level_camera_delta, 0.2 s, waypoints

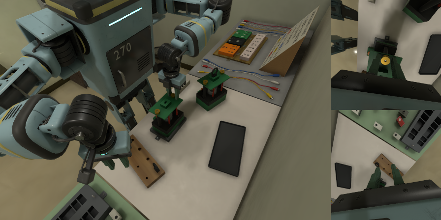R -176 453 207, 0 100 0, -99 0 -12, 30. L -17 556 576, 0 100 0, 81 0 -59, 30. Base. Camera 731, -7 75 66, 100 10 0

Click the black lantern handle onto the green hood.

R504508504500506500503 L502484501500499500500
